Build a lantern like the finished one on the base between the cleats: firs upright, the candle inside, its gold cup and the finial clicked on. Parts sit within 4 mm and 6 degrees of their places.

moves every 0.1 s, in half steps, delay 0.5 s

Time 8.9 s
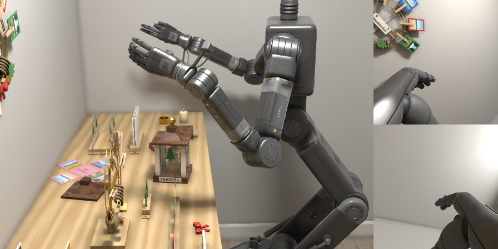C518 R459580816425490566444456430096t515488623i523606624m506606625r490540566l479539560e578625818 L476563632463482591584536541096t515512623i521394624m504394625r487393622l472396602e561643611

R516586503424530474500e491476513
R522582504431532476500e493478513
R525574505439536478500e494480511
R529566506447538479500e494482509
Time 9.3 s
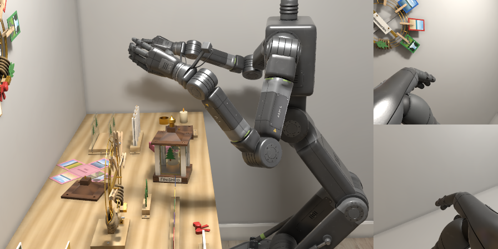C518 R454605817430551551431432474096t515488623i523606624m506606625r490540566l479539560e576620822 L476564631463482591584536541096t515512623i521394624m504394625r487393622l472396602e561643611

R531560506453538480500e494484509
R531550508459536482500e496484507
R531544508465534483500e496486507
R529536508472532486500e497488505
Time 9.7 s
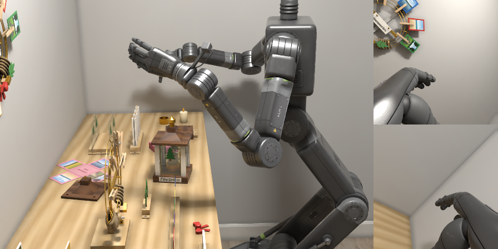C518 R457627817452585522420447527096t515488623i523606624m506606625r490540566l479539560e574615824 L476564632463482591584536541096t515512623i521394624m504394625r487393622l472396602e561643611

R527532506478528487500e497492504
R524522505484524491500e497490504
R520516504487520491500e497492504
R514512503491514492500e498496502
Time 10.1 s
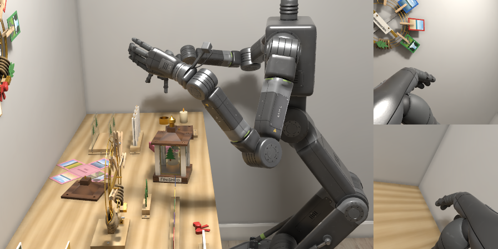C518 R465641817468595500427476564096t515488623i523606624m506606625r490540566l479539560e573612826 L476563632463482591584536541096t515512623i521394624m504394625r487393622l472396602e561643611

R508506502495508495500e498498502
hold
hold
R500498500
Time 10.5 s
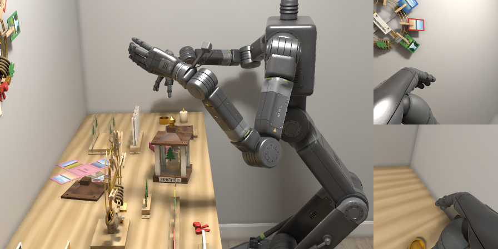C518 R471648818475596489442495581096t515488623i523606624m506606625r490540566l479539560e573610827 L476563632463482591584536541096t515512623i521394624m504394625r487393622l472396602e561643611

hold
Rt500501500i500499500m500499500
R500502500m500498500
R500508500i500497501m500499500
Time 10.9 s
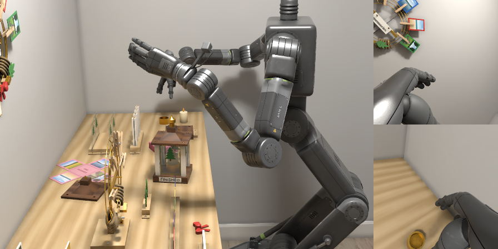C518 R473650819478597486448501585096t515488623i523606624m506606625r490540566l479539560e572609828 L476564632463482591584536541096t515512623i521394624m504394625r487393622l472396602e560643611

R500512500t500503501m500497500
R502516500t500504501i501496501m500499500
R502520498t500505501i501496500m500495500
R500524498t500510502i500495501r500500499l500500499
R500526500t500501500i500500499m500499500l500500499
R500528500t500503500i500497500m500496500l500500501
